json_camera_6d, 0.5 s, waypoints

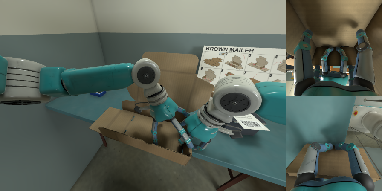R 150 157 337, -18 75 64, -87 19 -46, 18, tips 0 -14 120, 12 0 121, 0 17 121, -15 0 121. L 100 116 325, 44 82 37, -35 -23 91, 126, tips 0 73 123, 72 0 123, 0 -73 123, -72 0 123. Base. Head 21 35. Camera 1118, 0 -82 -57
{"right": {"position": [0.150, 0.157, 0.337], "rotation": [0.468, 0.637, -0.613, -0.865, 0.189, -0.465], "gripper": 0.018, "thumb": [0.000, -0.014, 0.120], "index": [0.012, 0.000, 0.121], "middle": [0.000, 0.017, 0.121], "ring": [-0.015, 0.000, 0.121]}, "left": {"position": [0.100, 0.116, 0.325], "rotation": [-0.827, 0.531, -0.183, -0.347, -0.226, 0.910], "gripper": 0.126, "thumb": [0.000, 0.073, 0.123], "index": [0.072, 0.000, 0.123], "middle": [0.000, -0.073, 0.123], "ring": [-0.072, 0.000, 0.123]}, "base": [0.000, 0.000, 0.000], "head": [0.361, 0.603]}

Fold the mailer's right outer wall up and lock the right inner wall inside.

{"right": {"position": [0.152, 0.157, 0.337], "rotation": [0.468, 0.638, -0.611, -0.865, 0.189, -0.465], "gripper": 0.003, "thumb": [0.000, -0.013, 0.120], "index": [0.007, 0.000, 0.118], "middle": [0.000, 0.013, 0.119], "ring": [-0.010, 0.000, 0.119]}, "left": {"position": [0.094, 0.132, 0.338], "rotation": [-0.842, 0.501, -0.199, -0.363, -0.255, 0.896], "gripper": 0.123, "thumb": [0.000, 0.073, 0.123], "index": [0.073, 0.000, 0.123], "middle": [0.000, -0.066, 0.125], "ring": [-0.068, 0.000, 0.125]}, "base": [0.000, 0.000, 0.000], "head": [0.360, 0.604]}
